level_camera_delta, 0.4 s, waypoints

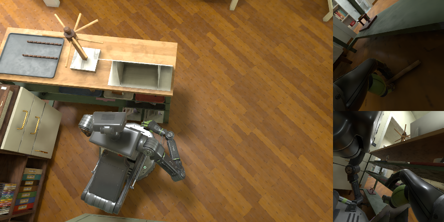R -152 1687 407, -79 57 22, -43 -77 47, 24, tips 15 27 125, 24 67 126, 7 66 125, -10 40 66, -21 39 60. L -622 2154 599, 0 100 0, 76 0 -65, 20, tips 14 -28 125, 24 -64 126, 6 -63 126, -10 -40 66, -21 -39 59. Base. Camera 2169, 2 95 30, 100 -2 0

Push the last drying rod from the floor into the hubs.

R500500500 L500502499500500499480t501492500i500509500m500508500r500500501l501500500 B500500500
